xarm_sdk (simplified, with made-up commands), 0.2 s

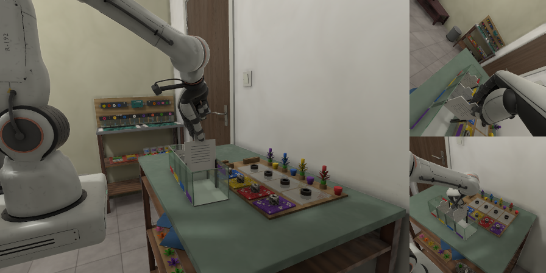R 497 103 209, 32 3 -95, 4 100 5, 0, tips 21 56 177, 33 75 179, 8 76 178, -14 61 80, -31 59 73. Base. Camera 229 -618 353, 37 91 -19, 92 -38 -4
arm.set_servo_cartesian([497.2, 103.5, 208.7, 177.1, 18.7, 176.6])
arm.set_gripper_position(0)
arm.move_thumb(20.9, 56.2, 176.7)
arm.move_index(33.3, 75.5, 178.6)
arm.move_middle(8.4, 76.1, 177.9)
arm.move_ring(-14.0, 61.1, 79.6)
arm.move_little(-31.1, 59.3, 72.5)
base.move(0.0, 0.0, 0.0)

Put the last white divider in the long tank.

arm.set_servo_cartesian([498.1, 103.6, 178.8, 177.1, 18.9, 176.6])
arm.move_thumb(22.1, 67.2, 173.4)
arm.move_index(32.7, 70.2, 176.8)
arm.move_middle(8.5, 70.2, 174.9)
arm.move_ring(-14.2, 61.5, 79.2)
arm.move_little(-30.4, 58.8, 72.9)
